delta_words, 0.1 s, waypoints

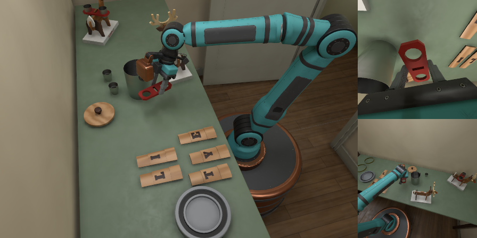R -89 764 772, -31 92 -23, 60 1 -80, 51. Camera 894, 0 78 62, 100 0 0

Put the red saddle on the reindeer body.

R right 40 up 40 away 50 cw 1 tipleft 1 close 10
